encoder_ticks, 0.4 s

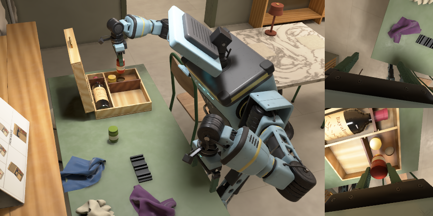R joints 141 96 -100 102 92 -107 15, 346 -578 175, -8 2 -100, -14 -99 -1, 44. L joints 127 72 -69 115 106 -115 47, 400 381 284, 0 0 -100, 0 -100 0, 110. Torso joints 390. Base. Camera 888 1020 1192, -35 -70 -62, -90 43 3
3654,3145,910,3213,3097,825,2216,44,3496,2872,1265,3354,3257,736,2579,110,390,0,0,2048

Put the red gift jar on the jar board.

3667,3178,858,3132,3047,862,2098,34,3497,2871,1266,3353,3257,734,2579,110,389,0,0,2048
